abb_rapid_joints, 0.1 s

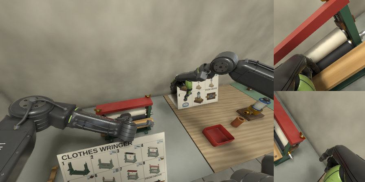R joints 118 84 -104 116 94 -64 8, 435 -339 336, 1 1 -100, 91 42 1, 47, tips 15 4 125, 15 89 125, 7 43 74, -10 40 66, -21 39 60. L joints 88 6 -113 111 38 -85 116, 422 -53 140, 12 0 -99, -99 2 -12, 34, tips 14 -15 123, 14 -82 124, 7 -45 62, -10 -43 56, -22 -42 51. Torso joints 475. Base. Head -14 40. Camera 105 -24 672, 75 -19 -64, -25 -97 0
T_ROB_R: MoveAbsJ [117.7,83.7,-103.7,115.6,93.8,-63.9,8.3], vmax, fine, tool0;
T_ROB_R: g_MoveTo 47.3;
T_ROB_R: Set_thumb [15.1,3.8,124.7];
T_ROB_R: Set_index [15.2,89.0,125.4];
T_ROB_R: Set_middle [6.6,43.1,73.7];
T_ROB_R: Set_ring [-10.0,40.3,65.9];
T_ROB_R: Set_little [-21.5,39.4,59.7];
T_ROB_L: MoveAbsJ [88.1,5.6,-113.4,110.7,37.6,-85.4,116.5], vmax, fine, tool0;
T_ROB_L: g_MoveTo 33.5;
T_ROB_L: Set_thumb [14.3,-15.1,123.1];
T_ROB_L: Set_index [14.2,-82.4,124.5];
T_ROB_L: Set_middle [6.6,-44.8,62.4];
T_ROB_L: Set_ring [-10.1,-43.3,55.8];
T_ROB_L: Set_little [-21.9,-41.5,50.6];
Set_torso [474.6];
Set_base [0.0,0.0,0.0];
Set_head [-14.3,39.5];

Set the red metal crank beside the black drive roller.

T_ROB_R: MoveAbsJ [117.8,83.7,-103.7,115.6,93.9,-64.0,8.3], vmax, fine, tool0;
T_ROB_R: g_MoveTo 46.6;
T_ROB_R: Set_thumb [15.1,3.9,124.7];
T_ROB_R: Set_index [15.2,89.1,125.3];
T_ROB_R: Set_middle [6.6,43.1,73.6];
T_ROB_R: Set_ring [-10.0,40.4,65.7];
T_ROB_R: Set_little [-21.3,39.4,59.7];
T_ROB_L: MoveAbsJ [89.2,5.7,-112.9,111.9,38.7,-86.0,116.7], vmax, fine, tool0;
T_ROB_L: g_MoveTo 35.2;
T_ROB_L: Set_thumb [14.4,-12.2,123.7];
T_ROB_L: Set_index [14.2,-81.0,124.8];
T_ROB_L: Set_middle [6.6,-43.8,66.3];
T_ROB_L: Set_ring [-10.1,-42.3,57.8];
T_ROB_L: Set_little [-21.9,-40.6,51.6];
Set_torso [473.7];
Set_base [0.2,0.0,0.0];
